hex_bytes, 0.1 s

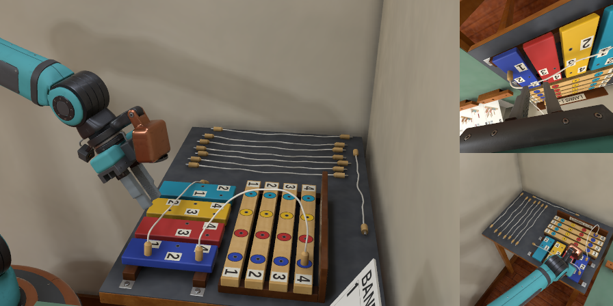R -154 524 900, 54 82 -18, 32 0 95, 27. Base. Camera 642, 0 43 90, 100 0 0

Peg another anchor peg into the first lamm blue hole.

80986E7F186584E8BEC22800800800
